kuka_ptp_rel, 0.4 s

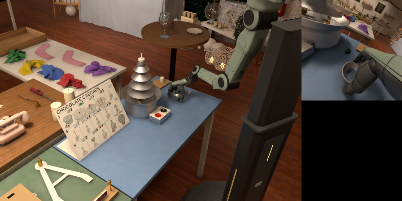R joints 8 11 67 35 -56 -44, 598 51 22, -9 18 -98, 90 44 0, 52, tips 20 8 149, 20 107 150, 8 52 89, -13 48 79. Torso joints 828. Base. Camera -770 996 1113, 73 -40 -56, -46 -89 3

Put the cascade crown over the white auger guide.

GRIP(40.2)
SET_thumb({thumb_x 0.1, thumb_y 7.9, thumb_z 0.0})
SET_index({index_x 0.1, index_y -6.2, index_z 0.0})
